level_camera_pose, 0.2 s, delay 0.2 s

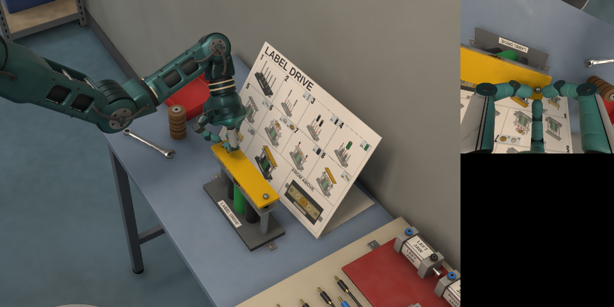R -8 1100 1046, 0 100 0, -35 0 93, 18, tips 0 -18 136, 15 9 136, -15 9 136. Base. Camera 1263, 0 74 68, 100 -1 0
R498775512500600500465500593018t500500500i500500500m500500500 B500500500

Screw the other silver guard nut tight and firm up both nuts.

R498776512500600500415500553021i501501500m500501500
